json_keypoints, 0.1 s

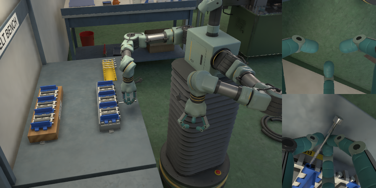R 514 -24 55, 0 1 -100, 17 98 1, 4, tips 0 -18 146, 5 1 147, -7 1 147. L 360 419 192, 0 0 -100, -58 -81 -1, 36, tips 0 26 132, 23 -13 132, -22 -13 132. Base. Camera 847 1094 942, -28 -77 -58, -94 35 -1
{"right": {"points": [513.6, -25.0, 174.9, 511.8, -36.1, 54.8, 515.9, -12.7, 54.9], "thumb": [0.0, -17.6, 145.8], "index": [5.2, 1.1, 146.5], "middle": [-6.6, 1.4, 147.2]}, "left": {"points": [359.9, 418.6, 311.9, 344.0, 396.4, 191.8, 376.6, 441.9, 192.1], "thumb": [0.0, 25.9, 132.2], "index": [22.5, -13.0, 132.2], "middle": [-22.3, -13.2, 132.4]}, "base": [0.0, 0.0, 0.000]}

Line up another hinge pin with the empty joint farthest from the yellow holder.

{"right": {"points": [527.8, -26.4, 171.6, 525.3, -36.0, 51.6, 529.0, -16.3, 51.6], "thumb": [0.0, -15.2, 145.3], "index": [-1.9, -1.2, 142.9], "middle": [1.9, -1.7, 142.8]}, "left": {"points": [359.9, 418.6, 311.9, 344.1, 396.5, 191.7, 376.6, 441.9, 192.1], "thumb": [0.0, 26.6, 132.2], "index": [22.8, -13.1, 132.3], "middle": [-21.9, -13.5, 132.6]}, "base": [0.0, -0.1, 0.000]}
